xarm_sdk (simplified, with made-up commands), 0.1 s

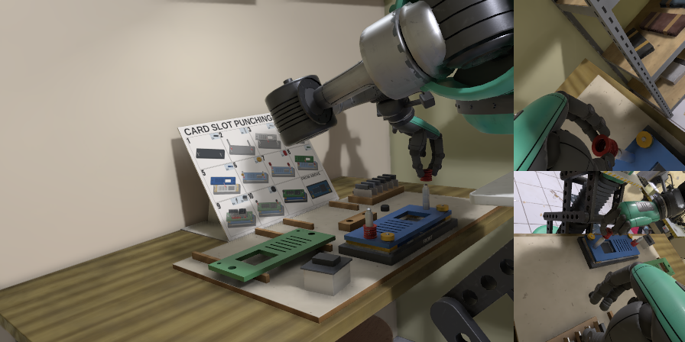R 502 -412 1011, 0 -1 -100, -65 76 0, 30, tips 15 25 124, 24 69 125, 6 69 125, -10 41 66, -21 39 60. L 310 -207 940, 0 0 -100, 26 97 0, 19, tips 15 -30 124, 23 -63 125, 6 -64 125, -10 -42 56, -22 -42 51. Base. Camera -220 815 1178, 72 -67 -18, -69 -72 -9
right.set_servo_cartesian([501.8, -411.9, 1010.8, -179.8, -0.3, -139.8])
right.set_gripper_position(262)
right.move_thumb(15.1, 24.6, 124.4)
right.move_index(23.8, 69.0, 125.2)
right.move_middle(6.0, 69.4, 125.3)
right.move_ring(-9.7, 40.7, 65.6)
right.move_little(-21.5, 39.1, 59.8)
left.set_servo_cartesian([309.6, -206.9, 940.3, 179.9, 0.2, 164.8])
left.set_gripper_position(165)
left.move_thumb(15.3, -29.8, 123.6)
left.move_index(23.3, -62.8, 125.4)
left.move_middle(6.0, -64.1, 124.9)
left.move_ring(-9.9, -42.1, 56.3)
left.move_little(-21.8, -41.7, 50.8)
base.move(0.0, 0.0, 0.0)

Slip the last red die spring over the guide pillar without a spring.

right.set_servo_cartesian([501.7, -411.9, 1010.9, -179.8, -0.4, -139.9])
right.set_gripper_position(263)
right.move_thumb(15.2, 24.4, 124.4)
right.move_middle(6.0, 69.0, 125.2)
right.move_ring(-9.7, 40.7, 65.7)
right.move_little(-21.2, 39.2, 59.3)
left.set_servo_cartesian([309.4, -204.7, 939.9, 180.5, -0.5, 165.1])
left.set_gripper_position(35)
left.move_thumb(16.2, -38.7, 121.6)
left.move_index(22.5, -57.7, 124.1)
left.move_middle(5.6, -59.0, 123.1)
left.move_ring(-10.4, -41.6, 56.9)
left.move_little(-21.4, -41.7, 50.6)
base.move(0.0, 0.1, 0.0)
